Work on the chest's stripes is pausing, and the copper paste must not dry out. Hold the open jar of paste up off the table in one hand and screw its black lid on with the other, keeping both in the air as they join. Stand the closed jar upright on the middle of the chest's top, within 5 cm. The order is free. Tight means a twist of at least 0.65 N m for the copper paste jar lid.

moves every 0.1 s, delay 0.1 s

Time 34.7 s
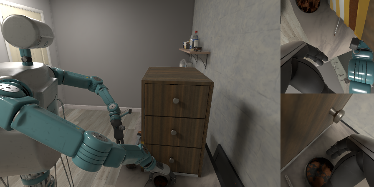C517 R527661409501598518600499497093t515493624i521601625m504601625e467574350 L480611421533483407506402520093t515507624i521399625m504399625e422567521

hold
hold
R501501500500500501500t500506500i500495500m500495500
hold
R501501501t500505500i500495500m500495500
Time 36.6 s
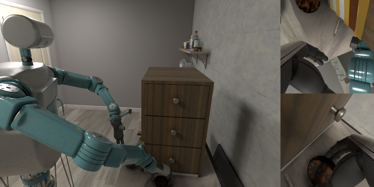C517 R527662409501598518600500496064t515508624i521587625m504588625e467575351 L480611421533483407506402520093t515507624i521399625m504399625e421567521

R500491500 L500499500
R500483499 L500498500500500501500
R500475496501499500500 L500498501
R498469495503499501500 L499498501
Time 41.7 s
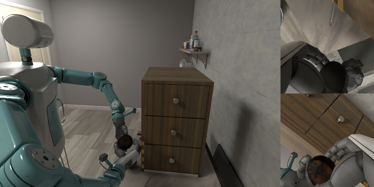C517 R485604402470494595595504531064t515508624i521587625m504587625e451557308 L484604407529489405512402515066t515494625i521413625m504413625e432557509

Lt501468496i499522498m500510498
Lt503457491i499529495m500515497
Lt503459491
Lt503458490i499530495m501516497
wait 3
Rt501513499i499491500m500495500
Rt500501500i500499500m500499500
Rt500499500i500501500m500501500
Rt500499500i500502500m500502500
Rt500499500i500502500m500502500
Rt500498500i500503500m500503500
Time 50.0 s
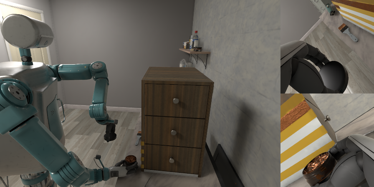C517 R487662439553517583584488448061t515507625i521583625m504583625e437606366 L459622447499600500487500401063t515492625i521414625m504414625e441538480

R497486495 L498502499e500510504
R493479490 L498501498500501499500e500508503
R488474488500498499500t506544489i498472494 L498501498e500508502
R480473493500494499500 L498502498500501500500e500509501
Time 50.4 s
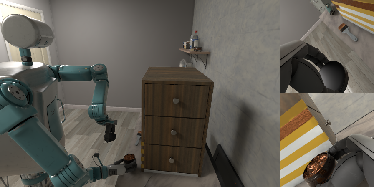C517 R485655436553517583585488448060t513507625i522582625m504583625e442604356 L458623446500600500486500401063t515492625i521414625m504414625e441542482

R474475502500489500500 L498502498500501500500e499509503
R467478511499484500500 L498502498500501500500e499509502
R462482515499479499500 L498502498e499508502
R461485514499477499500t506543490 L498502498500501500500e500509501
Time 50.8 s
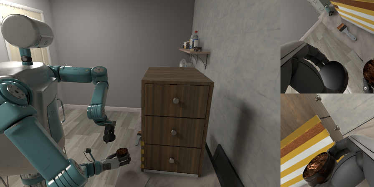C517 R474645437541519589591487461060t514508625i522582625m504583625e445600349 L458623445500600500485500401063t515492625i521414625m504414625e441545483

R463488511499478499500 L498501498e499510503
R470491508499483500500 L498502498500501500500e499509502
R478493504500488500500 L498501498e499507501
R487496502500492500500 L499501499e499508501
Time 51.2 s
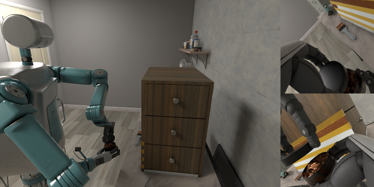C517 R457640442511520597599486492060t516507625i522582625m504582625e449596345 L457624444500600500483500401063t515492625i521414625m504414625e440550483

R495498501 Le499508502
hold
hold
hold
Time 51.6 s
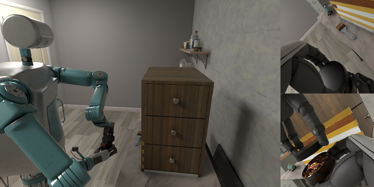C517 R454639443506520598599486497060t516507625i522582625m504582625e450595344 L457625444500600500483500401063t515492625i521414625m504414625e440552484

Ri499495500m500485497
Ri500506501
Ri501521497
Rt502537490i503521496m501479495
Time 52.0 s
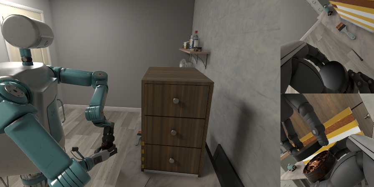C517 R454639443506520598599486496060t518514625i522591626m503589626e450595344 L457624444500600500483500401063t515492625i521414625m504414625e440552484

Rt499531491i504520494m502473494
Rt498528492i504520492
Rt497527492i502519490m503472495
Ri501518489
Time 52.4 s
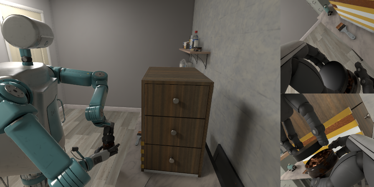C517 R454639443506520598599486496071t520519624i526618618m502593626e450595344 L457624444500600500483500401063t515492625i521414625m504414625e440552484

Rt496527493i501515489
Ri501513489
hold
hold
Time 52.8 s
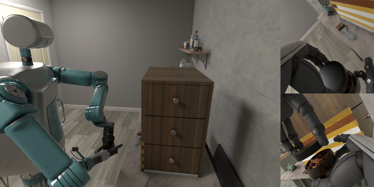C517 R454639443506520598599486496082t518518624i527637604m502593626e450595344 L457624444500600500483500401063t515492625i521414625m504414625e440552484

R500499500499499501500 L501501499500501501500
R500499500499499502500 L502503499500501504500e498509500
R500499499499500502500 L504505499501500507500e497516499
R500500500499500502500 L505506500501500508500e497517497
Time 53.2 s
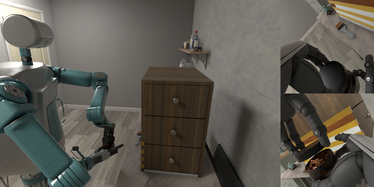C517 R454639443505521598599488497083t516518625i527640602m503593626e450594344 L457626444494600501483500402063t515492625i521414625m504414625e440555484

R500500500 L505505499501500507500e497514498
L503504499501500505500e498511497
L501506500e498510498
L500507500e497510500
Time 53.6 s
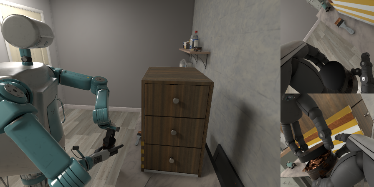C517 R454639443505522597599489498083t516518625i527640602m503593626e451594344 L458627444487599502483500402063t515492625i521414625m504414625e439559483

L497505501e497510502
L495503500e497508503
L494502500500500498500e498506503
L496501500500500495500
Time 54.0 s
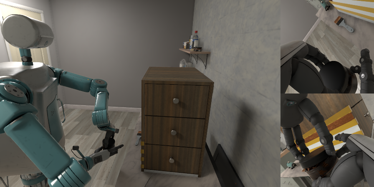C517 R454639443505522597599489498083t516518625i527640602m503593626e451594344 L457629444487599502483500402063t515492625i521414625m504414625e438563483

L497502500500500493500
L498503500499500492500
L499504500499500493500e497507504
L500504500500500494500e497507502
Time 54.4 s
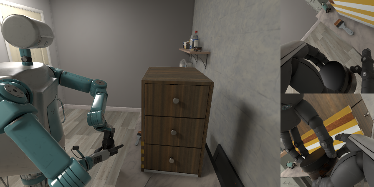C517 R454639443505522597599489498083t516518625i527640602m503593626e451594344 L456630444497600501482501402063t515492625i521414625m504414625e437565485

L501503500e498504500
L501502500
hold
L500501500
hold
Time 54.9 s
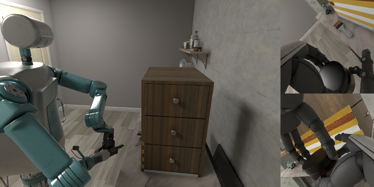C517 R454639443505522597599489498083t517519625i527640602m502593626e451594344 L457631444501600501483501402063t515492624i521414625m504414625e436567485

hold
L500501500500505500500e499503503
L500501500500512500500e498504506
L500501500500522500500e501492510
L500501500500532500500t505458490
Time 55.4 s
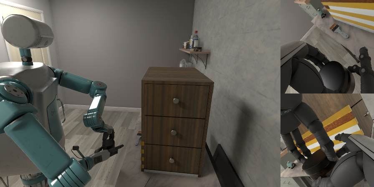C517 R454639443505522597599490498083t516519624i527640602m502593626e451594344 L457632444501600501471501404063t515492624i521414625m504414625e436568486

L500501500500542500500
L500501501500549500500
L500501501500552500500
L499501501500552500500
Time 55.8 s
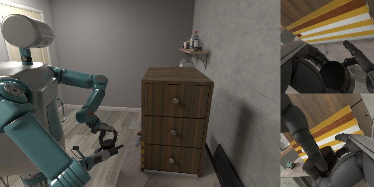C517 R454639443505522597599490497082t516519624i527640602m502593626e451594344 L457632444502600500414502448063t516492624i521414625m504414625e436557498

L500501500500552500500
L500501500500552500500
L500501501500552501500e488470532
L500501501500552501500e489467525
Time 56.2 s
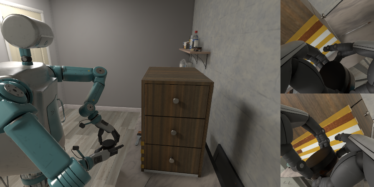C517 R454639443505522597599490498082t517519624i527640602m502593626e451594344 L456632444502600499403502522063t517492625i521414625m504415625e432546512

L500501501499552501500e492467514
L500501501499552500500
L500501501500552500500t501458490m501515498
L501501501500552501500
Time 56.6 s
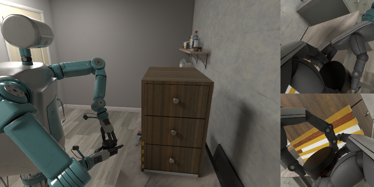C517 R454639443505522597599490498083t516518624i527640602m502593626e451594344 L456632444501600498438502578063t517492625i521414625m504415625e430536516

L502500501500551501500
L501500500500551500500e512497473
L501500500500552500500e510514482
L500501500501552501500e509526486
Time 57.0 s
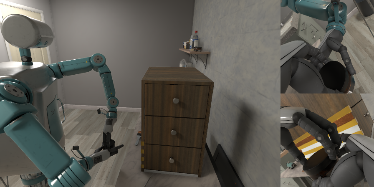C517 R454639443505522597599489497083t516519624i527640602m502593626e451594344 L456632444500600498509502600063t516492624i521414625m504414625e434528505

L501501500501552501500e508536487
L501501500500551500500e507540485
L501501500500551500500e506540478
L501501500501551500500e506533470
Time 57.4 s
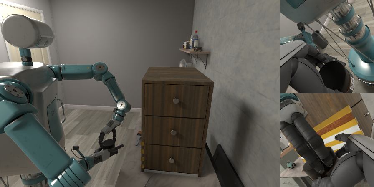C517 R454639443505522597599489497083t516519624i527640602m502593626e451594344 L456632444499600499576502565063t515492624i521414625m504414625e438541500

L501501499501551500500e505527465
L501501498500552500500e502526467
L500501498500552500500e499526471
L500501499501552500500e497525477
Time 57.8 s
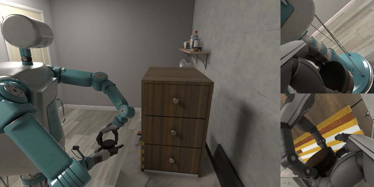C517 R454639443505522597599490498082t517519624i527640602m502593626e451594344 L457632444499600501599501485063t515492624i521414625m504414625e439557484

L500501499501552500500e496524482
L500501499500552500500e494524490
L500501499500552500500e495515495
L500501499500551500500e497508500
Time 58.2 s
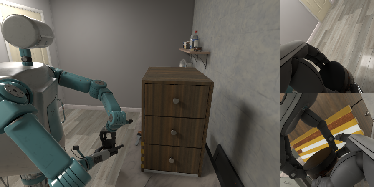C517 R454639443505522597599490498082t517519624i527640601m502593626e451594344 L457632444500600501568501427063t514492624i521414625m504414625e438564480

L499501498500552500500e498505506
L499502499500551500500e497506512
L499501499500545500500e496507515
L499501500500538500500e495508516
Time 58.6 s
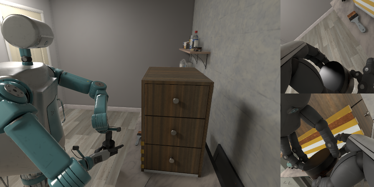C517 R454639443505522597599489498082t517519624i527640602m502593626e451594344 L457632444501600501493501400063t514492624i521414625m504414625e436567484

L500501500500527500500e496506513
L500501500500517500500
L500501499500509500500e502494503
hold
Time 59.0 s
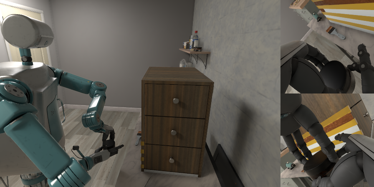C517 R454639443506522597599489496082t517519624i527640601m502593626e450594344 L457632444501600501466501406062t521493624i520414625m503416625e435569488

R499499500500499500500
Lt495457490
Rt495502499i497494505m501495500
Rt492480500i496491509m500511500 Lt494457490i501530495
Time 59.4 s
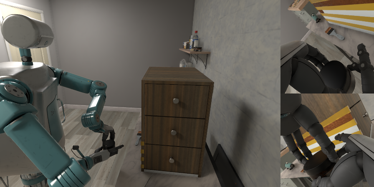C517 R454639442507522597599490496082t517519624i527639602m502593626e450595344 L457632444501600501465502406062t521492625i519414625m503416625e436567487

Rt491472498i496491508m500515499
Rt493471496i497483511m500517498 L500500500
Rt497484497i498482512m501502500
Rt500499500i499481510m502493500 Lt505459491m500517497
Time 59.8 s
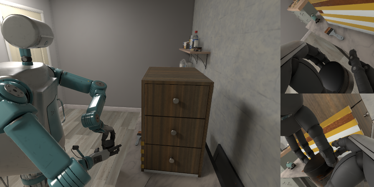C517 R454639443505522597599489497096t508490623i522621617m502609625e450594344 L457633444501600501464501407062t511492624i522415625m505413626e436567487

Rt501506502i499488506m502490501
Rt501507502i500491504
Rt501505501 Lt507458491
Ri500499500
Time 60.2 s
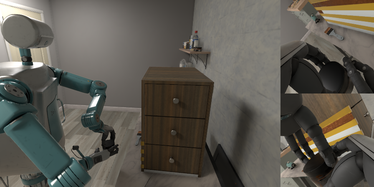C517 R454639443505522597599489497092t509495624i522605625m504599626e451594344 L457633444501600501464501407062t512492624i522415625m504414626e436567488

Ri500499500
Ri500497501
Ri500495501
R500500500500500501500 L500500500500499500500
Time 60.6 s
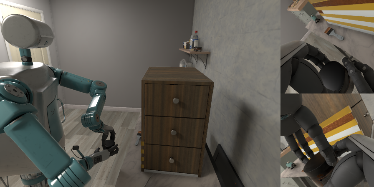C517 R454639443505522597599489497089t509496624i522601625m504599626e451594344 L457633444501600501464501407063t513492624i522415625m504414626e436567488

R502500501499501503500 L500500500500496500500e498506498
R505499501497502505500 L500499500500492500500t506458491m500516497
R506499501497502506500 L500499500500491500500
R505498500497502506500 L500500499500492500500e501499495
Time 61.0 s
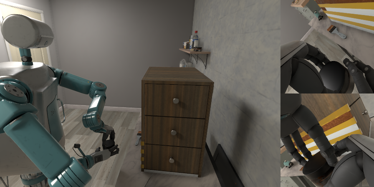C517 R455639443506525597600495496088t509496624i521599626m504599626e451594343 L457632444501600501472501404063t515492624i522415625m504414626e435569487

R503499500498501504500 L500500500
hold
hold
hold
Rt506504500i500496499m500496499
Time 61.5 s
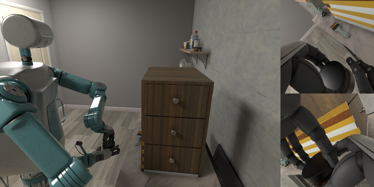C517 R456639443505527596600499495088t509496624i521599626m504599626e452592342 L457633444501600501477501403063t516492625i522415625m504415626e435569486

R499500500
Ri500496500m500496500
Rt501505500i500493500m500495500
Rt500506500m500495500
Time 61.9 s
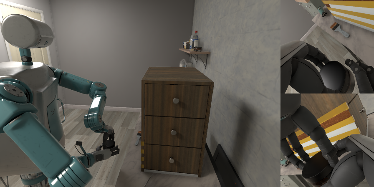C517 R456639443505527596600499495079t515500624i521594625m504594625e452592343 L457633444501600501477501403063t516492625i522415625m504415626e435569486

Ri500495500m500495500
Rt500505500i500494500m500495500
Rt500505500i500494500m500495500
Rt500505500i500499500m500495500
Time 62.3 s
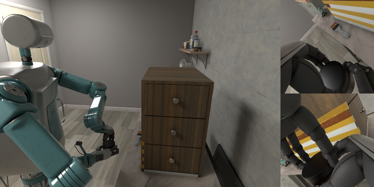C517 R456639443506527596600499495064t515507624i521586625m504587625e452592343 L457633444501600501477501403063t516492625i521415625m504415626e435569486

Rt501500500i500499500m501500500
Rt501515500i499489500m500496500
Rt502531496i499478498m500490499
Rt503543489i499471495m500485497
Rt503541489i499471495
Rt503542489i499470494m501484497 L500500500500501500500
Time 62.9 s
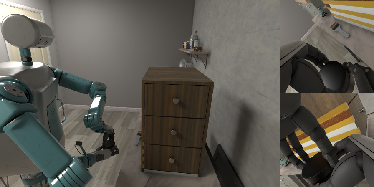C517 R456639443505527596600499495060t515511625i521585625m504586625e452592343 L457633444501600501477501403063t516492625i521415625m504415626e435569486

Ri499469494 L500500500500509500500e500499504
L500500500500518500500e503491507
L500499500500520500500t501457490m501515497e506481506
L500499499500519500500e507477504
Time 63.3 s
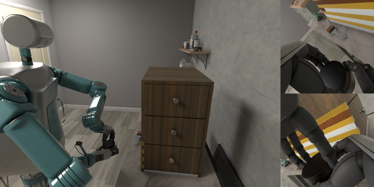C517 R457639443506527596600499494060t515510625i521585625m504586625e452593342 L457633444501600501461501408062t521493625i520415625m503416625e437565488

L500500499500517500500t494457490
L500500499500514500500
L501500499500510500500t489457490m503512498
Rt499543488i500471495m501487498 Lt487457490
